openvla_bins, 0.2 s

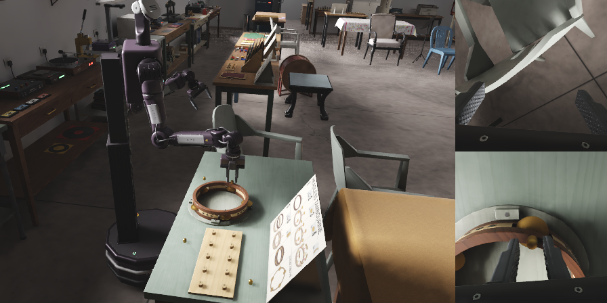R 20 132 1725, -3 89 45, 100 6 -4, 28. L -155 -316 2343, 39 70 60, -70 65 -30, 110. Base. Camera 973, 3 -89 -45

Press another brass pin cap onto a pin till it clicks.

128 119 122 128 129 129 73 128 128 128 128 128 128 255 128 128 128
